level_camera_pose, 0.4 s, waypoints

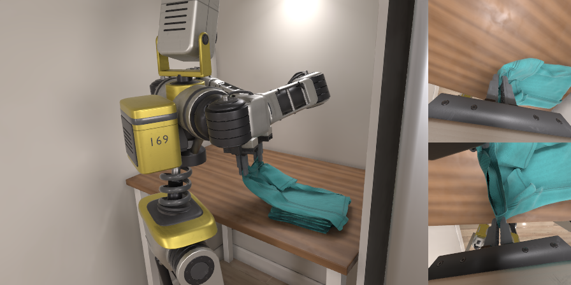R 72 469 1098, 7 100 -2, 87 -7 -48, 5. L 137 468 1215, 6 100 -3, 88 -7 -48, 7. Base. Camera 1424, -2 31 95, 100 6 0
R518617525507600498587493452005 L534617554506600497588493452007 B500500500

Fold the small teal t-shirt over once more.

R514624527504600500588496452000 L530624556503600499588497452007
